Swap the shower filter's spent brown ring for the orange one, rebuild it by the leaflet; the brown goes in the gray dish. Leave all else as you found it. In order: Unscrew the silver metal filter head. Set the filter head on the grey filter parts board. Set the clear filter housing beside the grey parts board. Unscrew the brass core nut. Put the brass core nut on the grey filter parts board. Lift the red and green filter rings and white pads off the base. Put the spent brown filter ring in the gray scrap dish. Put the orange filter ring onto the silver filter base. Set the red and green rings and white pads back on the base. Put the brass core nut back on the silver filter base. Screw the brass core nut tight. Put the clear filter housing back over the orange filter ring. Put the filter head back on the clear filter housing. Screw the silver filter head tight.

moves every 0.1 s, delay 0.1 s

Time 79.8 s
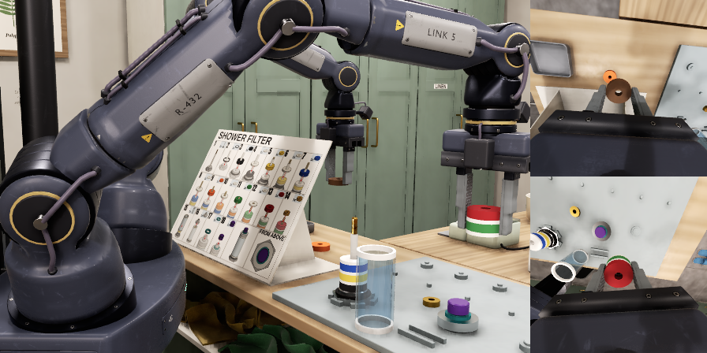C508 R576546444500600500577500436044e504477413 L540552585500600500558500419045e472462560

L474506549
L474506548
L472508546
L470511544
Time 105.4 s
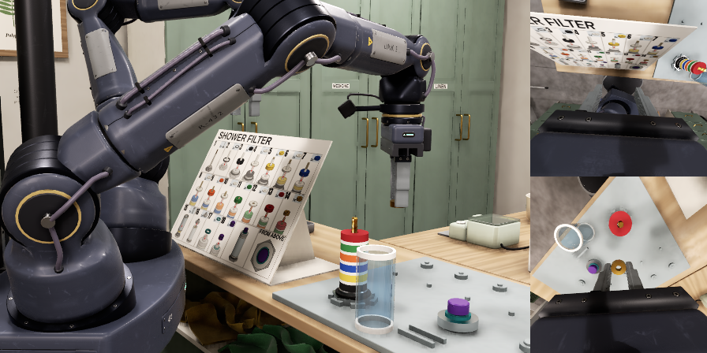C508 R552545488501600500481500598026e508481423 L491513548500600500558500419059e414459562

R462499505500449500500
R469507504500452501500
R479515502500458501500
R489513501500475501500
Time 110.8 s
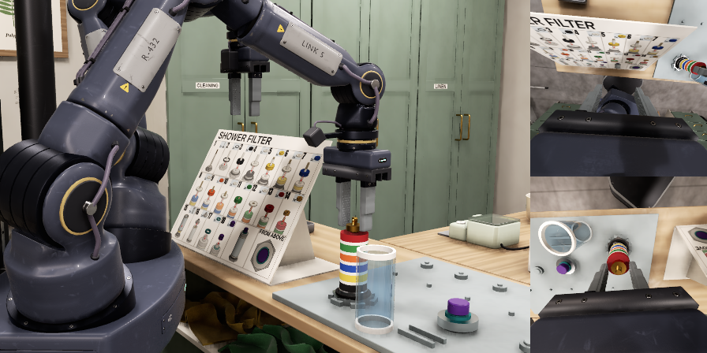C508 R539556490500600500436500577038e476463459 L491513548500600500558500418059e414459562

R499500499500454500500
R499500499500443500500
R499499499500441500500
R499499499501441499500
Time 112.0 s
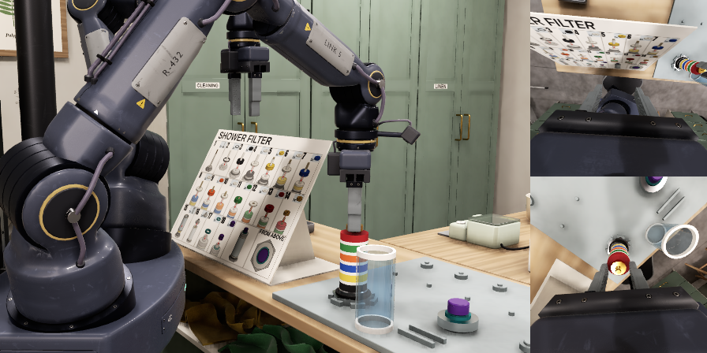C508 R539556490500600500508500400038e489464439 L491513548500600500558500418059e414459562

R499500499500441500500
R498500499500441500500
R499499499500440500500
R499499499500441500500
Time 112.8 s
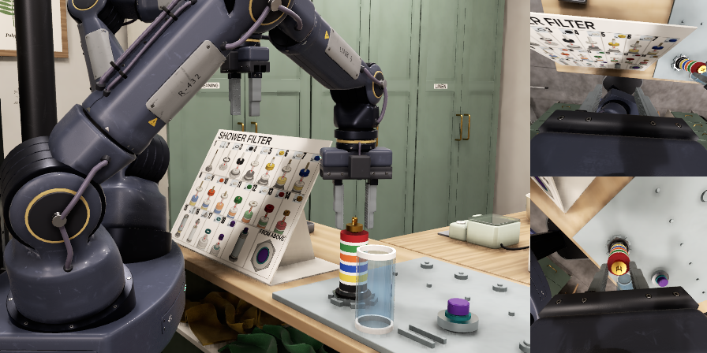C508 R539557490500600500597500526038e498470428 L491513548500600500558500418059e414459562

R500499499500441500500
R499499499500441500500
R499499500500441500500
R499500499500441499500
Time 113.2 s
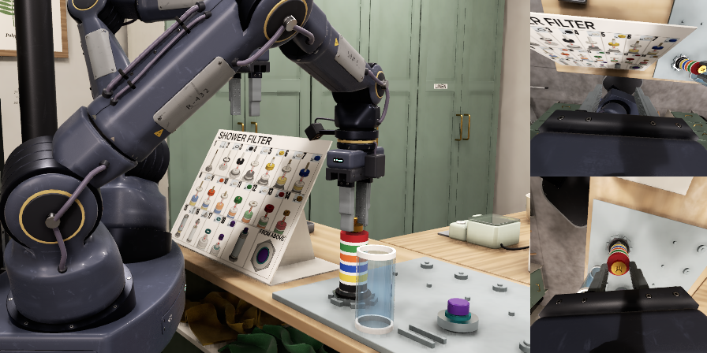C508 R539556490500600500542500591038e503474425 L491513548500600500558500418059e414459562

R499500499501440499500
R498500499500441500500
R499499499500442500500
R499499499500440500500
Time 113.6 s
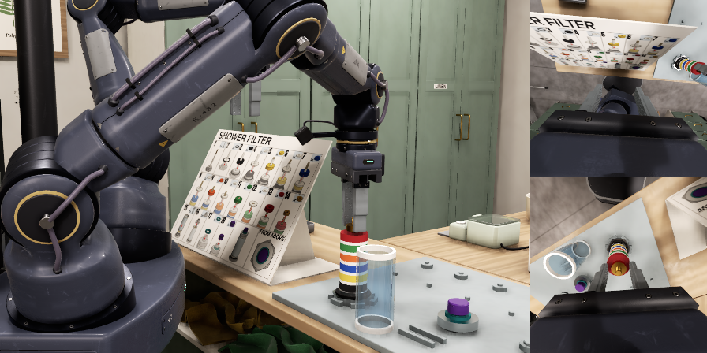C508 R539556490500600500456500590038e506479421 L491513548500600500558500418059e414459562

R499500499500445500500e510514492
R499499499500464500500
hold
hold
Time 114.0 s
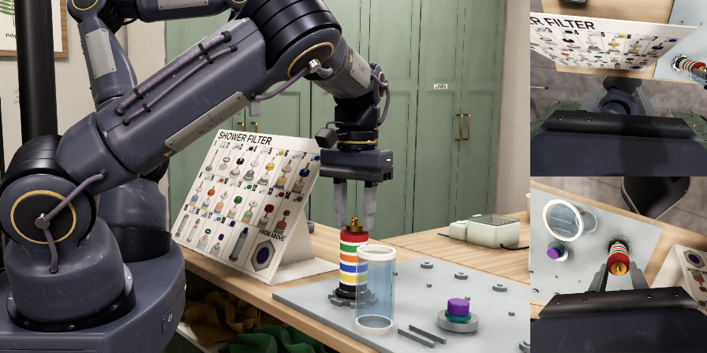C508 R539556490500600500417500555038e509483419 L491513548500600500558500418059e414459562

hold
R499500499500500500462
hold
hold
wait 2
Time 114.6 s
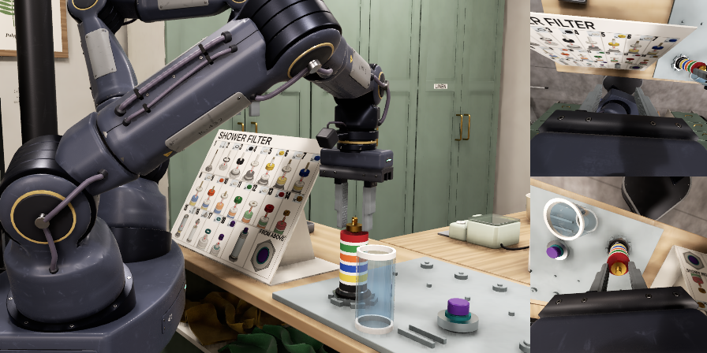C508 R539557490500600500417500555027e509483419 L491513548500600500558500418059e414459562

hold
R499499499500513500500
R499499499500536500500
R499499499500553500500
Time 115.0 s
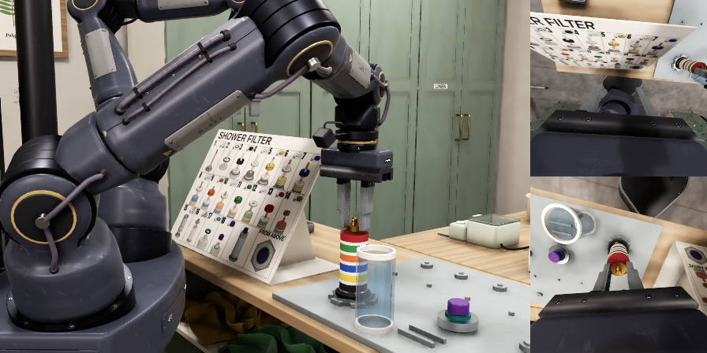C508 R539557490500600500432500573027e508481420 L491513548500600500558500418059e414459562

R499499499500559500500
R499499499500559500500
R499499499500560500500
R499499499500559500500
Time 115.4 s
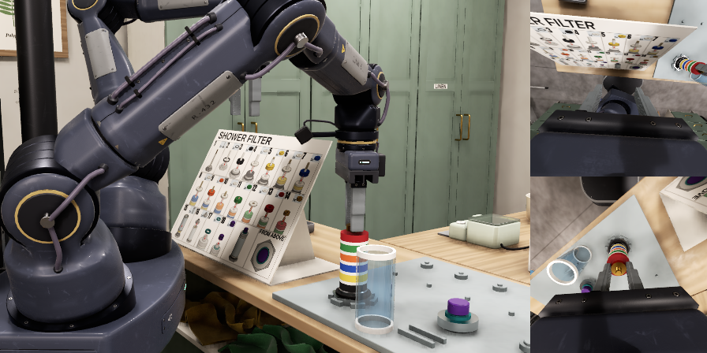C508 R539557490500600500512500599027e504476423 L491513548500600500558500418059e414459562

R499499499500560500500e492491508
R499499499500560500500
R499499499500560500500
R499499499500558500500
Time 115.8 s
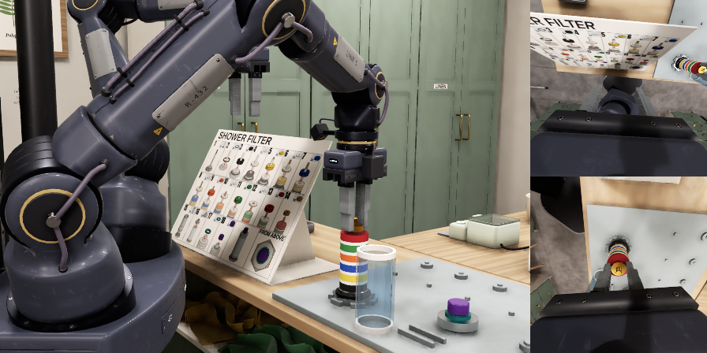C508 R539557490500600501584499554027e500471427 L491513548500600500558500418059e414459562

R499499499500559500500
R499499498500560501500
R498499498500560501500
R498499499500559500500
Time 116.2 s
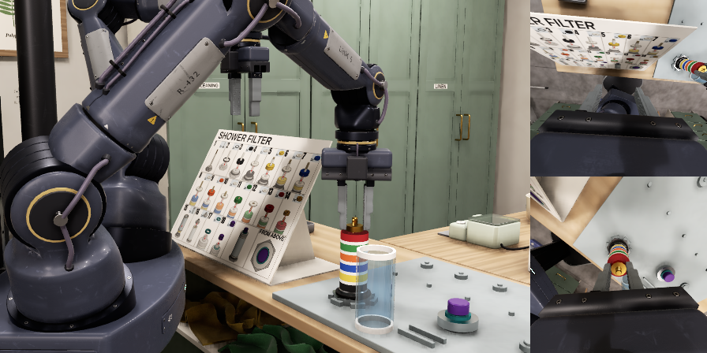C508 R539557490500600501596500470027e495468432 L491513548500600500558500418059e414459562

R498499499500560501500
R499499499500560501500
R499499499500560501500
R498499499500559500500
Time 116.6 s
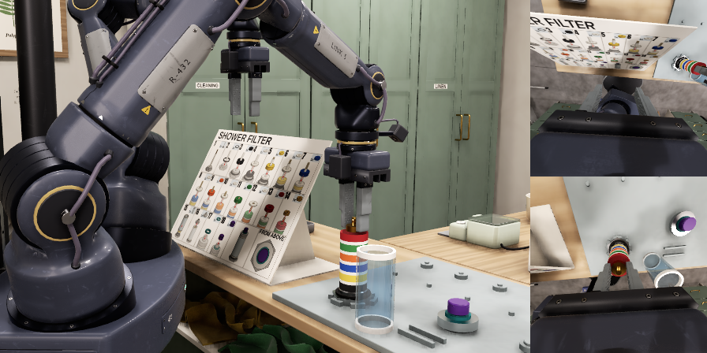C508 R539557490500600500538500408027e491465438 L491513548500600500558500418059e414459562

R498499499500560500500
R498499499500558500500
R499499499500560501500
R499499499501560500500
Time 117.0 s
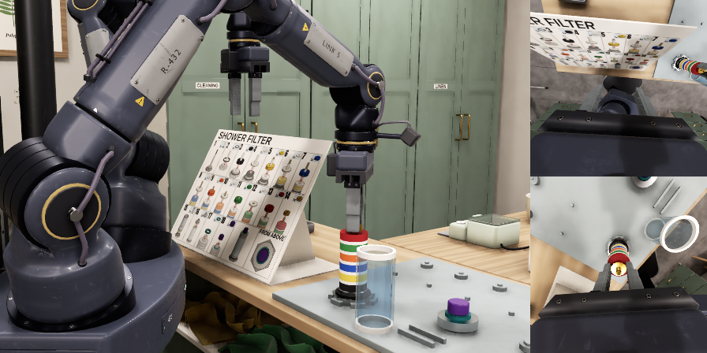C508 R539557490500600500453500412027e486463444 L491513548500600500558500418059e414459562

R499499499500560500500
R499499499500560500500e491499514
R499499499500559500500
R499499499500559500500
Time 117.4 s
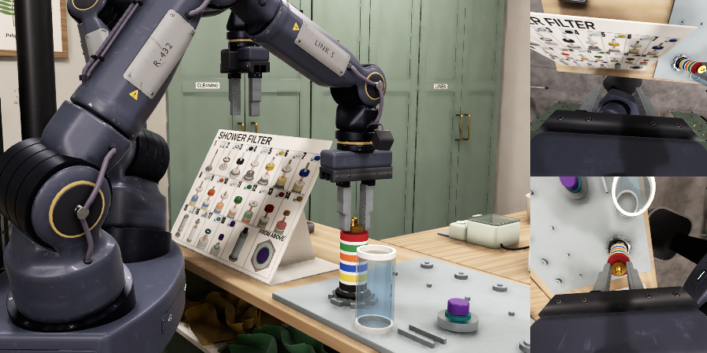C508 R539557490500600500402500480027e482462450 L491513548500600500558500418059e414459562

R499499500500559500500
R499499499500559500500
R499499499500559500500
R499499499500547500515
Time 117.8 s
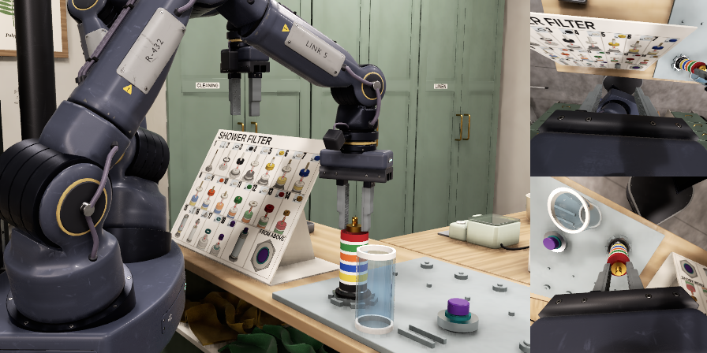C508 R539557490500600500422500563027e477463458 L491513548500600500558500418059e414459562

R499499499500522500512e494502511
hold
hold
R499499499500500500500
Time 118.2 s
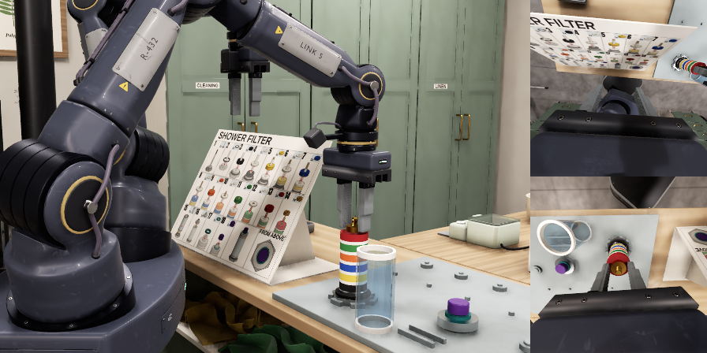C508 R539557490500600500436500577039e475463461 L491513548500600500558500418059e414459562

hold
R499499498500487500500
R499499498500464500500
R499499499500447499500
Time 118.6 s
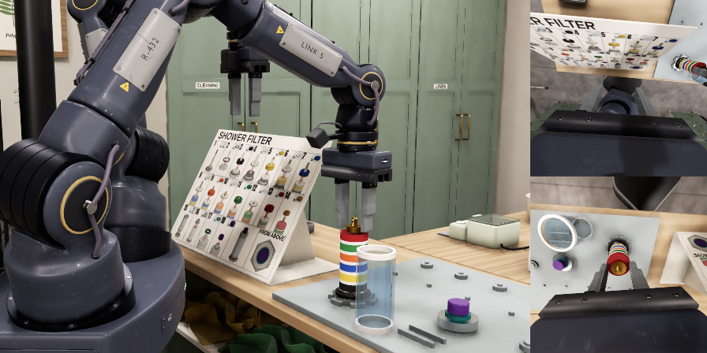C508 R539557490500600500420500559039e476463458 L491513548500600500558500418059e414459562

R499499499500442499500
R498499499500441500500
R499499499500441500500
R499500499500442500500
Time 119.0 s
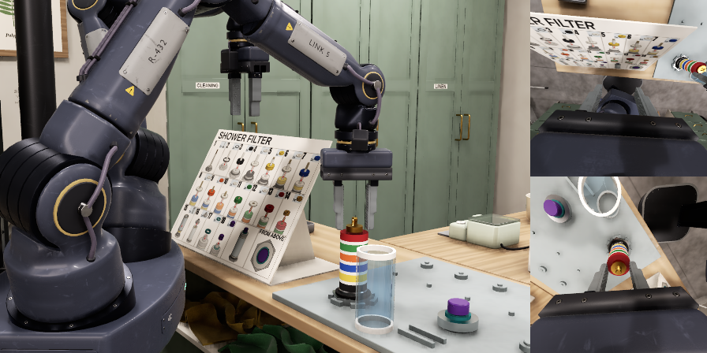C508 R539557490500600500403500477039e481462451 L491513548500600500558500418059e414459562

R499499499500442500500
R498499499500440500500
R498499499500441500500
R499500499500441500500
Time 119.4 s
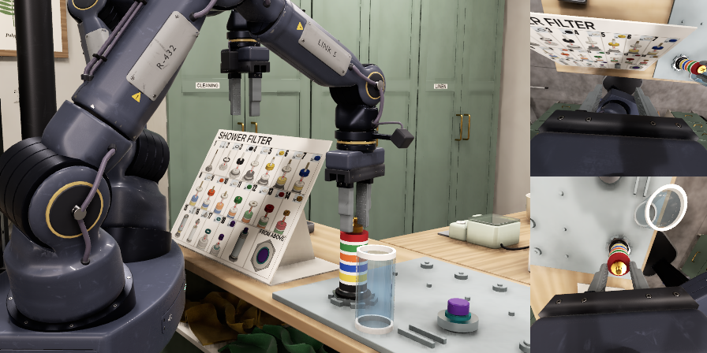C508 R539557490500600500455500411039e486463444 L491513548500600500558500418059e414459562

R499499499500441500500
R499499499500440500500
R499499499500440500500
R499500499500441500500
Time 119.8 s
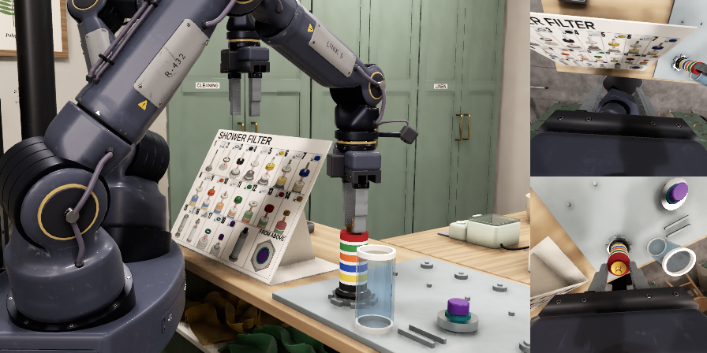C508 R539557490500600500541500409039e491465438 L491513548500600500558500418059e414459562

R499500499500442500500
R499499499500441500500
R499499499500441500500
R499499499500440500500
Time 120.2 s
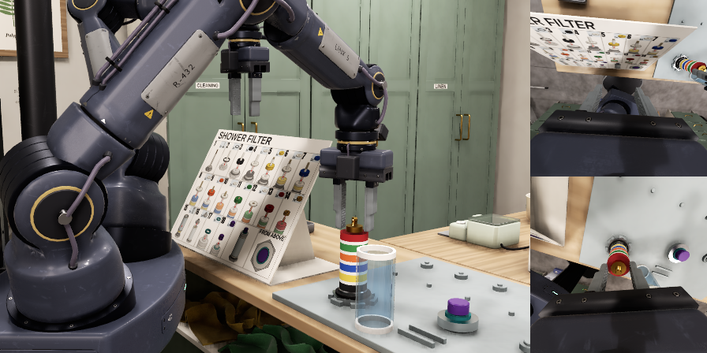C508 R539557490500600500596500471039e495467433 L491513548500600500558500418059e414459562

R499500499501440500500
R499500499501440500500
R498500498500440499500
R499499499500440499500
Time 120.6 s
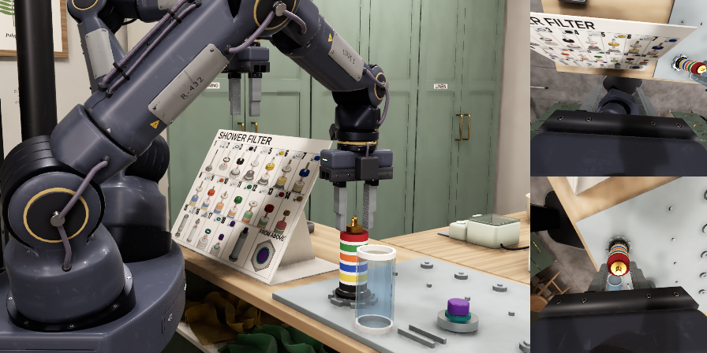C508 R539557490500600500583500556039e499471428 L491513548500600500558500418059e414459562

R499499499500442500500
R499500499500440500500
R499500499500441499500
R499499499500441499500e511514489
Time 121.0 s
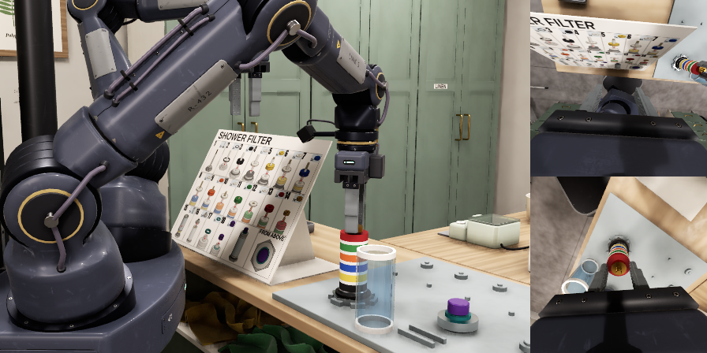C508 R539557490500600500510500600039e503475424 L491513548500600500558500418059e414459562

R499499499500442500500
R499500499500441500500
R498499500500440500500
R498499499500454500500
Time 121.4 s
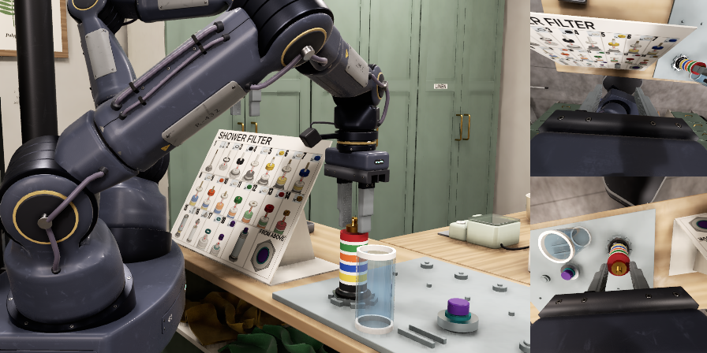C508 R539557490500600500430500571039e508481420 L491513548500600500558500418059e414459562

R499499499500478500500
hold
hold
hold
R499500499501500500461
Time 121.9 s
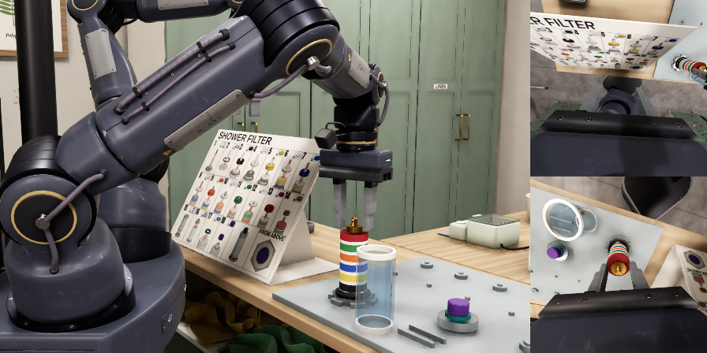C508 R539557490500600500417500556039e509482419 L491513548500600500558500418059e414459562

hold
R499499499500500500500
hold
hold
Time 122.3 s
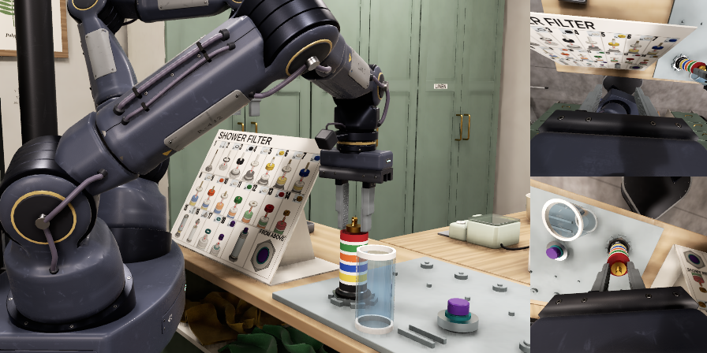C508 R539557490500600500417500556026e509482419 L491513548500600500558500418059e414459562

hold
R499499499500512500500
R499499499500535500500
R499499499500551500500
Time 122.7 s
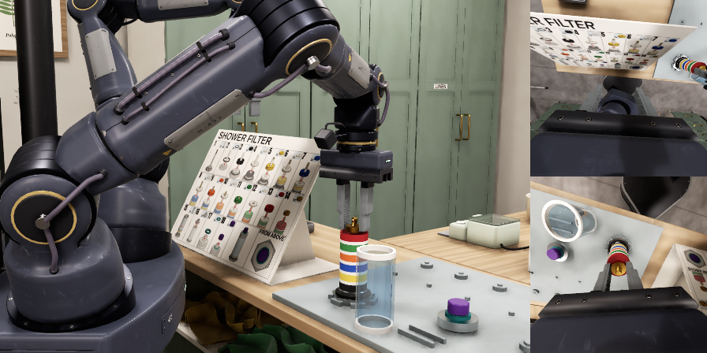C508 R539557490500600500426500567026e507481420 L491513548500600500558500418059e414459562

R499499499500556500500
R499499499500558500500
R499499499500558500500
R499499499500557500500
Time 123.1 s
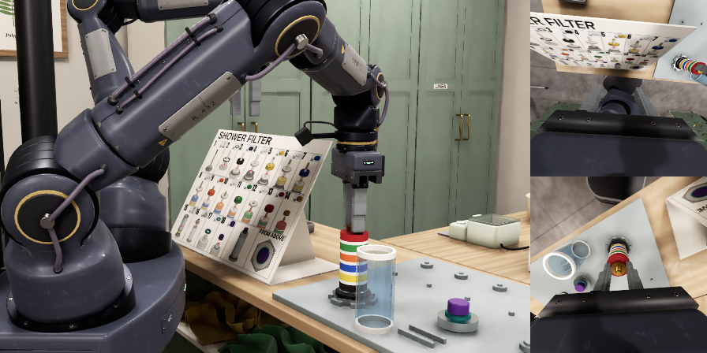C508 R539557490500600500498500600026e504475423 L491513548500600500558500418059e414459562

R499499499500557500500
R499499499500557500500e493493508
R499499499500557500500
R499499498500558500500
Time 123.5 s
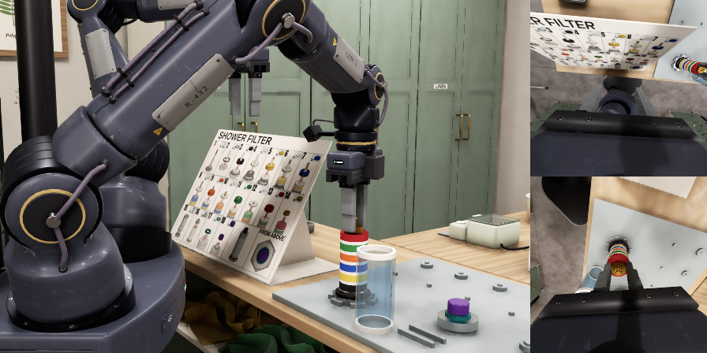C508 R539557490500600500573500569026e500472427 L491513548500600500558500418059e414459562

R499499498500558500500
R499499498500557501500
R499499499500556501500
R498499499500557501500
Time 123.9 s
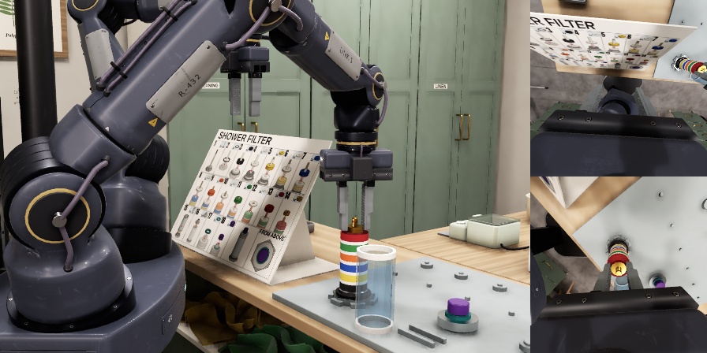C508 R539557490500600501600500492026e496468431 L491513548500600500558500418059e414459562

R498499499500558500500
R498499499500558501500
R499499499500556501500
R499499499500557501500
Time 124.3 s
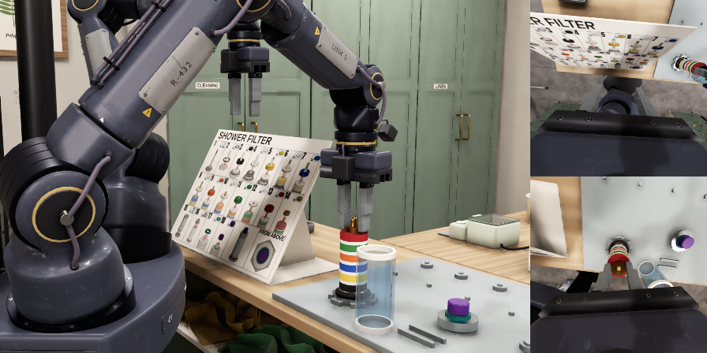C508 R539557490500600500559500419026e491465437 L491513548500600500558500418059e414459562

R498499499500556500500
R498499499500557500500
R498499499500557500500
R499499499501556500500
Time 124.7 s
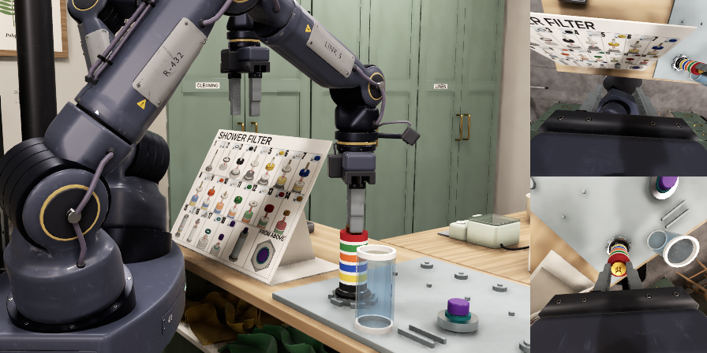C508 R539557490500600500480500402026e486463443 L491513548500600500558500418059e414459562

R499499499501557500500
R499499499500557500500
R499499499500556500500
R499499499500556500500
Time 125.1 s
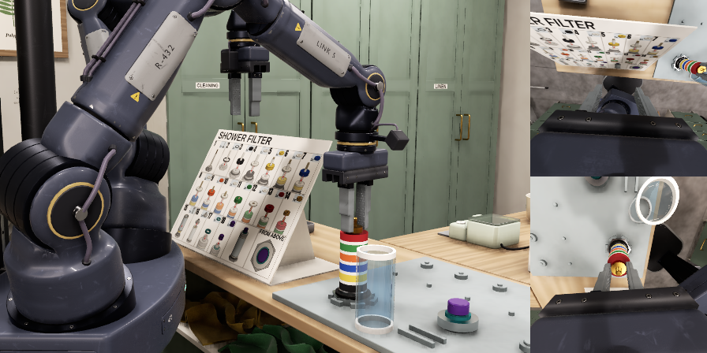C508 R539557490500600500413500450026e482462449 L491513548500600500558500418059e414459562

R499499499500556500500
R499499500500556500500
R499499499500557500500
R499499499500545500500
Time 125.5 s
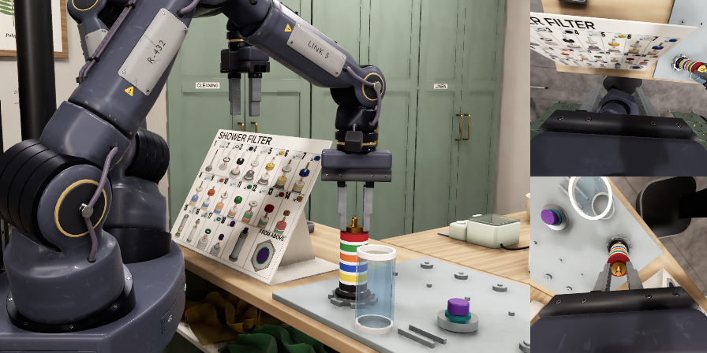C508 R539557490500600500405500530026e477463457 L491513548500600500558500418059e414459562

R499499499500523500500
hold
hold
R499499499500501500514
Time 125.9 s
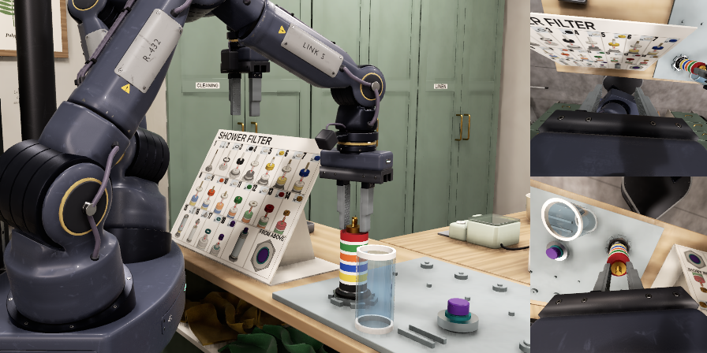C508 R539557490500600500417500556026e476463458 L491513548500600500558500418059e414459562

hold
hold
hold
hold
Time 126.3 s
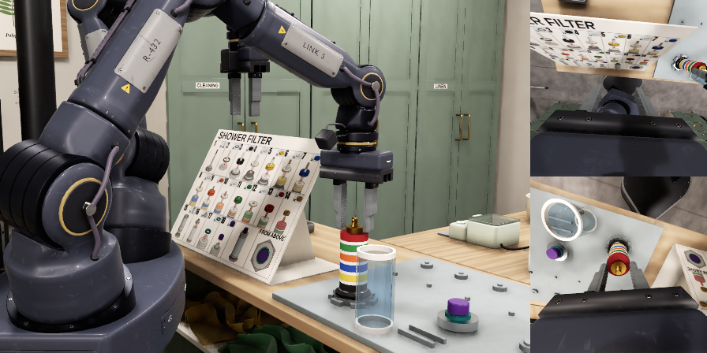C508 R539557490500600500418500557040e476463459 L491513548500600500558500418059e414459562

hold
R499487495501498499500
R500476490501492499533
R501476483500475500500
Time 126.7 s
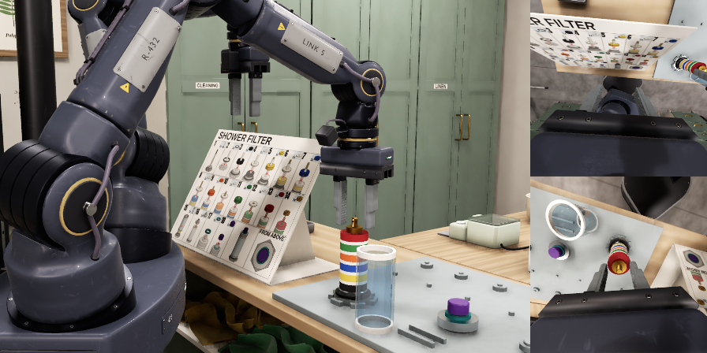C508 R539552489501600501415500553040e475461456 L491513548500600500558500418059e414459562

R502486477499457500500
R503494472500447500500
R502498471500446500500
R502500471500447500500
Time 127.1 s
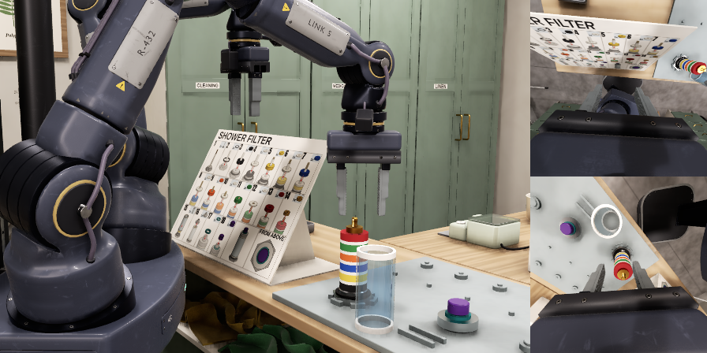C508 R541549478500600500401500485064e478458443 L491513548500600500558500418059e414459562

R502500471500446499500
R503502471500446499500
R502506472500446500500
R502512478500449500500
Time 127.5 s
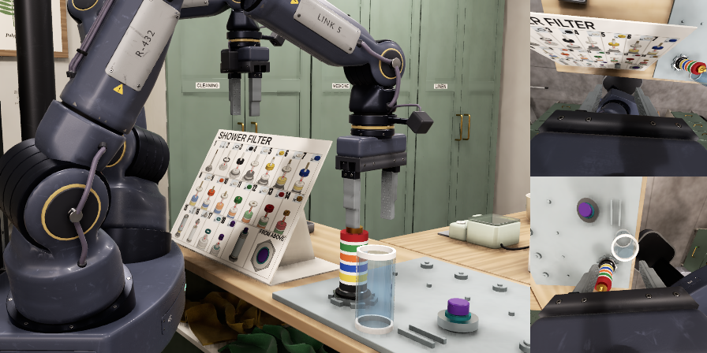C508 R542550466500600501441501419073e481457431 L491513548500600500558500418059e414459562

R501516484500453500500
R500511492500470500500
R499503497500489500500
hold
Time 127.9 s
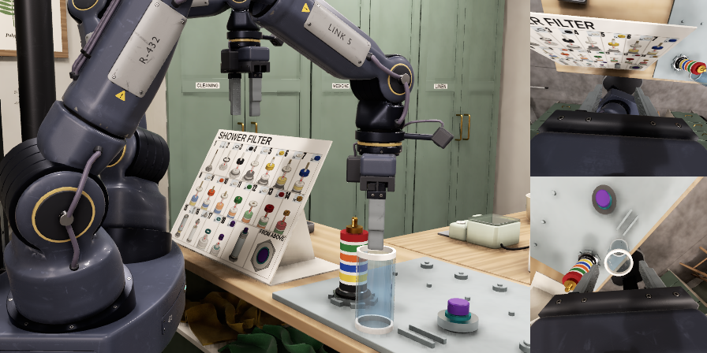C508 R543555462500600501483501401073e484459426 L491513548500600500558500418059e414459562

hold
R499500499
hold
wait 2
R499511499
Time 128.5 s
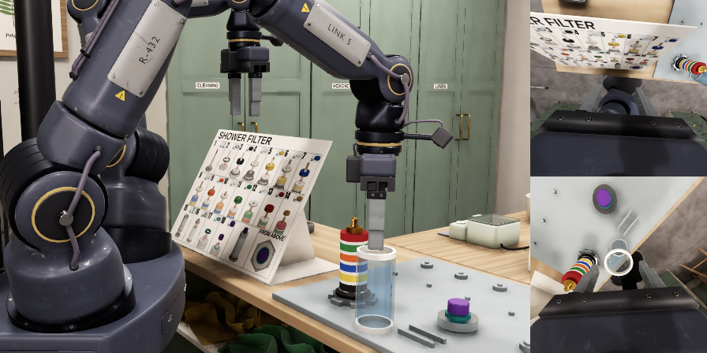C508 R543555462500600501482501402073e484459426 L491513548500600500558500418059e414459562

R499522499
R499523499
R499515500500499499500
R499507500
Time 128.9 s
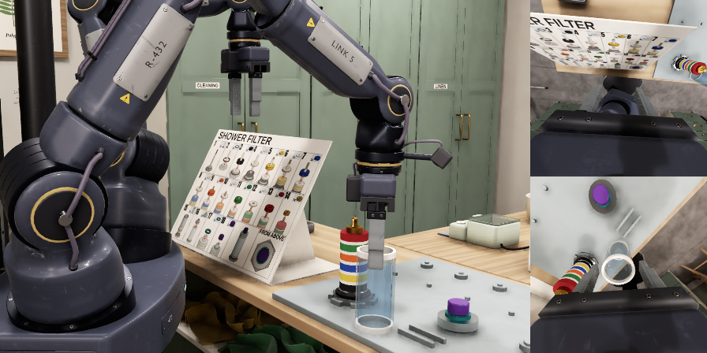C508 R543563462500600500483500402073e487461428 L491513548500600500558500418059e414459562

hold
hold
R499499499500500500460
R499499499500500500460
R499500499500500500460
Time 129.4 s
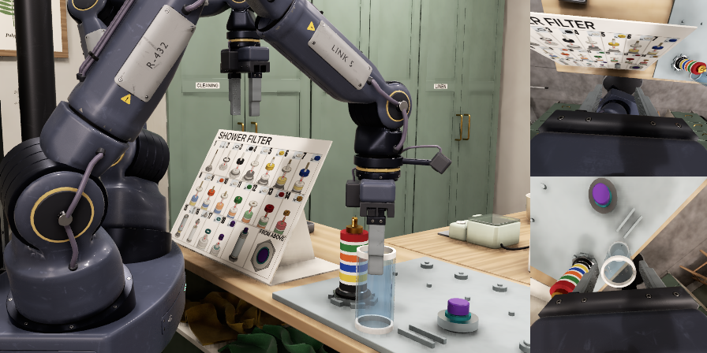C508 R543564462500600500483500401071e487461428 L491513548500600500558500418059e414459562

R499500499500500500460
R499499499500500500460
R499499499500500500490
R499499499500501500490
R499499500500501500490
